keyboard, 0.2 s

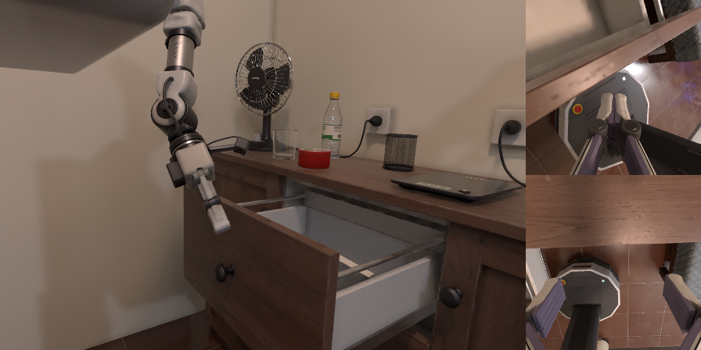R 487 -60 327, 0 100 0, 57 0 -82, 96. L -63 179 524, 45 76 -46, 8 -55 -83, 0. Camera 363, 1 18 98, 100 -4 0

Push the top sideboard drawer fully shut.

R> s1 L> d7 f8 w4
